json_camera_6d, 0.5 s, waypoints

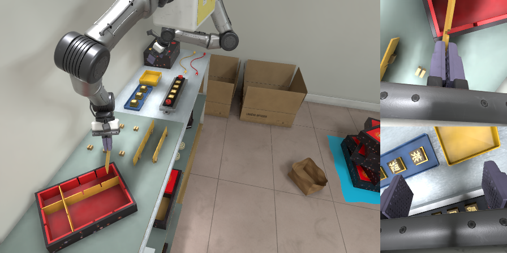R -199 -397 1428, -47 57 68, 41 -54 74, 94. L -316 78 960, 3 98 20, -99 6 -15, 2. Camera 835, 5 -76 -65
{"right": {"position": [-0.199, -0.397, 1.428], "rotation": [-0.783, -0.622, -0.026, 0.406, -0.542, 0.735], "gripper": 0.094}, "left": {"position": [-0.316, 0.078, 0.960], "rotation": [0.160, 0.194, -0.968, -0.987, 0.062, -0.150], "gripper": 0.002}}

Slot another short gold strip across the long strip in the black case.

{"right": {"position": [-0.199, -0.397, 1.428], "rotation": [-0.783, -0.622, -0.026, 0.407, -0.543, 0.735], "gripper": 0.094}, "left": {"position": [-0.363, 0.208, 0.835], "rotation": [0.493, 0.120, -0.862, -0.839, 0.329, -0.434], "gripper": 0.000}}
